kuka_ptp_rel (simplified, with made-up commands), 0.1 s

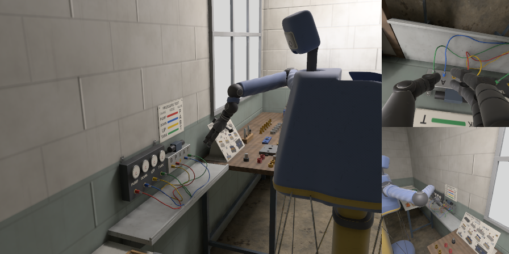R joints 107 75 -112 133 -65 -28 49, 668 -414 252, 55 -1 -84, -6 100 -5, 20, tips 0 -22 177, 15 21 178, -15 21 178. Torso joints 818. Base. Camera -98 1441 841, 42 -88 -24, -91 -42 -4

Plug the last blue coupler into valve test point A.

; hold
